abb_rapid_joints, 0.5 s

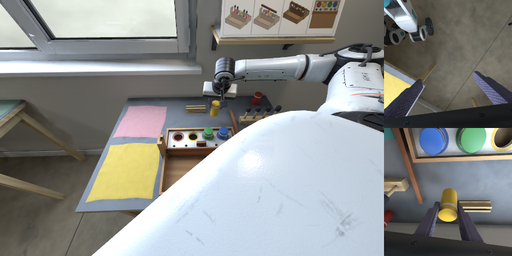R joints 83 85 -93 119 -121 80 -90, 423 -480 121, 27 -33 -91, 78 63 0, 42. L joints -9 110 20 121 112 -89 35, 341 371 262, 0 0 -100, 0 100 0, 128. Torso joints 345. Base. Head -42 50. Camera 127 -52 550, 48 -43 -77, -67 -74 0
T_ROB_R: MoveAbsJ [83.0,84.5,-93.3,118.9,-121.0,80.3,-90.2], vmax, fine, tool0;
T_ROB_R: g_MoveTo 42.2;
T_ROB_L: MoveAbsJ [-8.7,109.9,20.3,120.6,112.4,-89.1,35.5], vmax, fine, tool0;
T_ROB_L: g_MoveTo 128.0;
Set_torso [345.3];
Set_base [0.0,0.0,0.0];
Set_head [-42.0,50.1];

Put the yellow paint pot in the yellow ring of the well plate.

T_ROB_R: MoveAbsJ [89.8,71.2,-98.4,124.5,-119.6,87.3,-79.2], vmax, fine, tool0;
T_ROB_R: g_MoveTo 36.4;
T_ROB_L: MoveAbsJ [-8.7,109.8,20.2,120.6,112.3,-89.1,35.5], vmax, fine, tool0;
Set_base [0.1,0.1,0.0];
